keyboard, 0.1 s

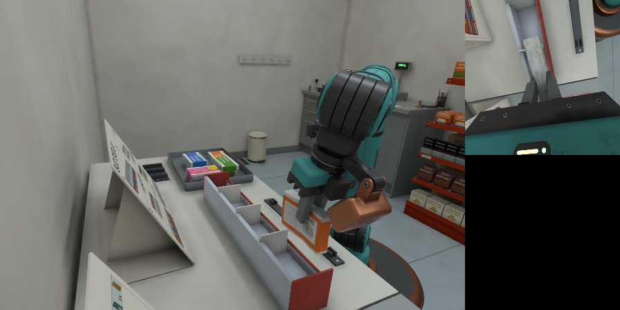R 150 274 463, -11 96 26, 92 0 38, 17. Base. Camera 455, 1 33 94, 100 -3 0

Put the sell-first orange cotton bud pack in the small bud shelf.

> x1
